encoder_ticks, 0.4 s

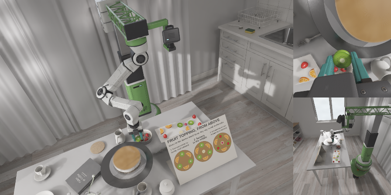R joints 96 57 -109 128 53 -96 46, 656 -192 159, 0 1 -100, -18 -98 -1, 40. Torso joints 559. Base. Camera 1603 -280 1199, -78 17 -60, 32 93 -16
3140,2701,804,3506,2655,952,2572,40,559,0,0,2048

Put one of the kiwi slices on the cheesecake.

3136,2740,900,3363,2718,986,2458,40,559,0,0,2048
